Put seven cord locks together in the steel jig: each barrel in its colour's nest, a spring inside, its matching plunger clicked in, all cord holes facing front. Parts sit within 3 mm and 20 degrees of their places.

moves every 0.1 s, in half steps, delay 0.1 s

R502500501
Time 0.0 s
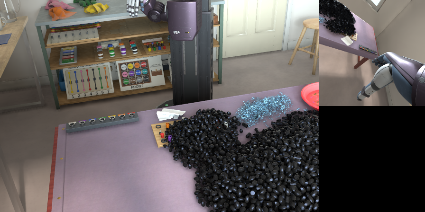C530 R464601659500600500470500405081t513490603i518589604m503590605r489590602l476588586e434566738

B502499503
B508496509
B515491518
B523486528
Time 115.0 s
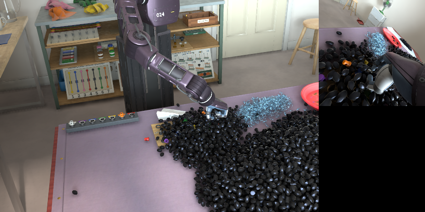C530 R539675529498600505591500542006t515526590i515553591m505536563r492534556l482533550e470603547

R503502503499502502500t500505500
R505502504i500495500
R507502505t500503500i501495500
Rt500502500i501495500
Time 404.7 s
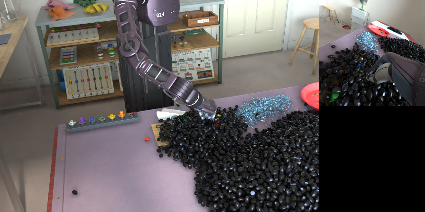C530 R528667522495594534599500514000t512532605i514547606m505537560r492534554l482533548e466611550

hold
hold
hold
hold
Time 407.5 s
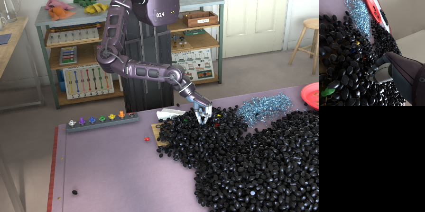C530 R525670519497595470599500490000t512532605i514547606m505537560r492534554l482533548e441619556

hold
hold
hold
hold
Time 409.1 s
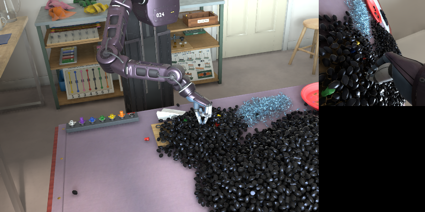C530 R525670519497595470599500490000t512532605i514547606m505537560r492534554l482533548e441619556

hold
hold
R501496503
R501478503497500501500
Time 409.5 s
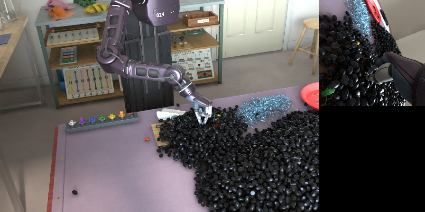C530 R525670519497595470599500490000t512532605i514547606m505537560r492534554l482533548e441619556

R497458503497504503500
R476450510491512507500
R453452519483518510500
R430468527477524512500
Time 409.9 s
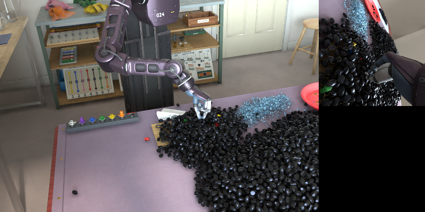C530 R522662520493594466599502485000t512532605i514547606m505537560r492534554l482533548e437617556

R418484530477528514500
R411496532477528514500
R409500531475528513500
R411502532476528516500
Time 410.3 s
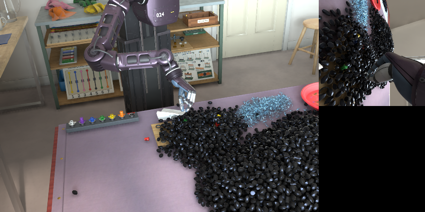C530 R504659525477586454594506466000t512532605i514547606m505537560r492534554l482533548e424617562

R413502530476528516500
R435502525482520512500
R468500519489510506500e484524537
R479500513491508505500e498574586
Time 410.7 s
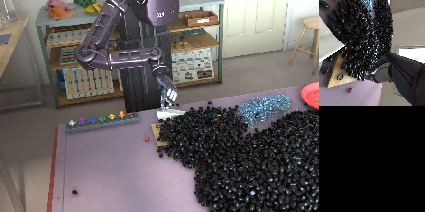C530 R489659530463576447587508451000t512532605i514547606m505537560r492534554l482533548e418619568

R472502510493510506500e503590614
R459504509492512508500e503568601
R464504509491512507500e500538572
R455504514487514510500e494528571
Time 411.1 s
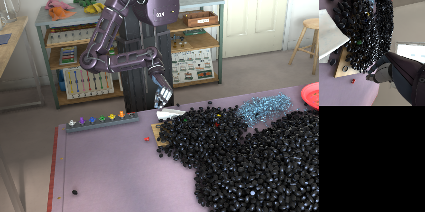C530 R483659532457572446583508445000t512532605i514547606m505537560r492534554l482533548e418633587

R434502522482520512500e487526592
R418502530477526514500e486526614
R411502530474528515500e494522626
R411502530474528515500e505516631
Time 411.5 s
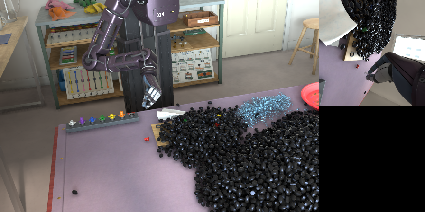C530 R468659537444562445573506432000t512532605i514547606m505537560r492534554l482533548e416638608

R409502529474528515500e515510633
R409506529475528518500e515500617
R412510528475528518500e504488587
R425518523477526514500
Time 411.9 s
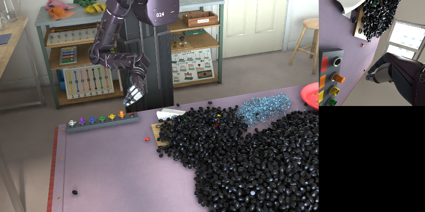C530 R449659542428546448558500419000t512532605i514547606m505537560r492534554l482533548e417638631

R440532518480522511500
R465540511485516509500
R485540505
R500530500
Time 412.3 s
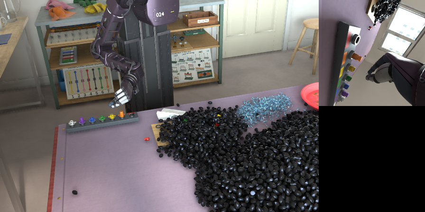C530 R438665546418534454547493412000t512532605i514547606m505537560r492534554l482533548e419637636

R503514499
hold
R502500501
hold
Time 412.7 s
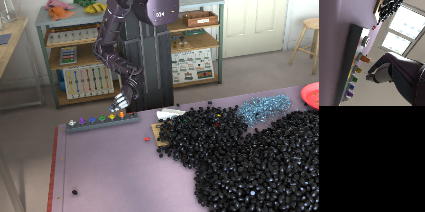C530 R437668546418534454547493412000t512532605i514547606m505537560r492534554l482533548e420637636

hold
hold
R503500499
R503500497
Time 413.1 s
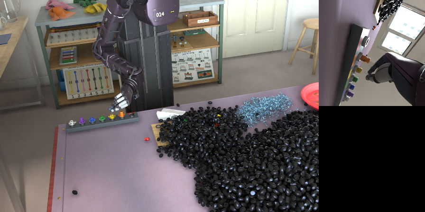C530 R437668546418534454547493412000t512532605i514547606m505537560r492534554l482533548e420637636

hold
hold
R502500501
hold
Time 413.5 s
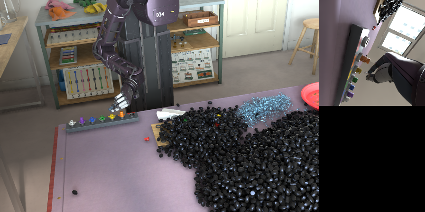C530 R438668546418534454547493412000t512532605i514547606m505537560r492534554l482533548e420638636

hold
R502506501
R501514503
R501516503
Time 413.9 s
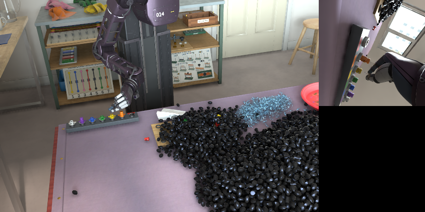C530 R438669546418534454547493412000t512532605i514547606m505537560r492534554l482533548e420638636

R502512501
R502510501
R502510501
hold
